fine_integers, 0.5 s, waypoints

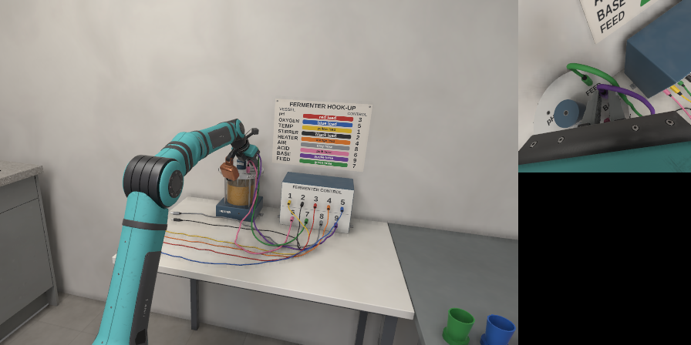R 998 1 252, 64 -22 -73, -34 -94 -2, 14. Camera -336 -468 652, 91 30 -30, 33 -94 4
99770,64,25231,27856,-4951,10975,1426

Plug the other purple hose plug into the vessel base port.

100372,-53,22489,27937,-4972,10402,0
